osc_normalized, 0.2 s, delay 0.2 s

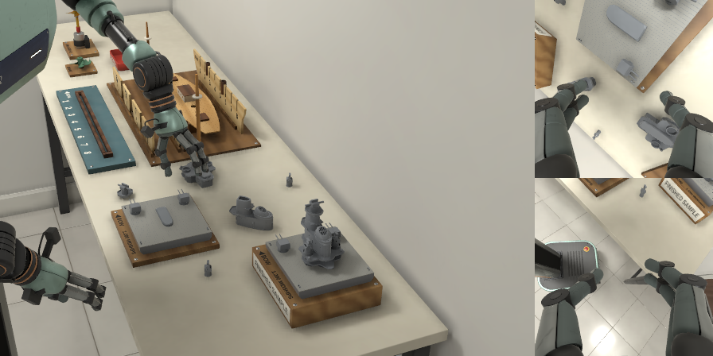R 300 -201 140, 25 55 -79, 97 -11 23, 57, tips 0 -38 145, 12 37 147, -12 37 147. L 308 327 104, 35 -20 -92, -84 37 -40, 102, tips 0 60 146, 12 -58 147, -12 -59 146. Base. Camera 880 -1172 1041, -21 83 -52, 97 25 1

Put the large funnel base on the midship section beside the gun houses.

[0.000, 0.000, 0.000, 0.000, 0.000, 0.000, 0.09, 0.000, 0.000, 0.000, 0.000, 0.000, 0.000, 0.000, 0.000, 0.000, -0.004, 0.056, 0.004, 0.116, 0.028, -0.181, -0.62, 0.000, 0.000, 0.000, 0.000, 0.000, 0.000, 0.000, 0.000, 0.000, 0.000, 0.000, 0.000]
